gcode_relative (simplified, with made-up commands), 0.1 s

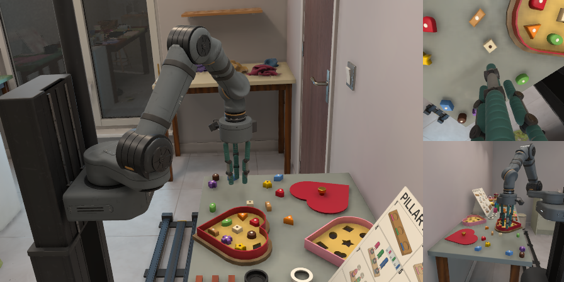R 389 197 95, 0 -1 -100, 10 -100 1, 34. Base. Camera 404 -950 696, -7 92 -38, 100 5 -6

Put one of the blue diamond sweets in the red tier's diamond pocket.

G91 G1 X-2.0 Y22.1 Z-3.0 A0.3 B-0.3 C1.1 S33.8
